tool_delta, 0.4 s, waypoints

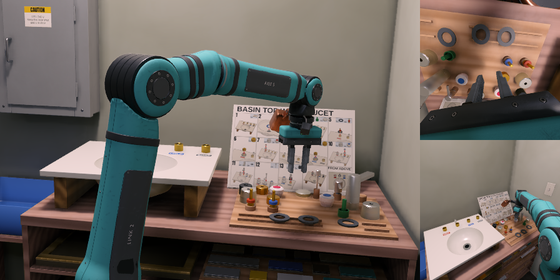R 261 367 1354, -1 100 1, -98 -1 -19, 29. Base. Camera 1328, 1 21 98, 100 -3 0

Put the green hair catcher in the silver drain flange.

R548386525500501499500
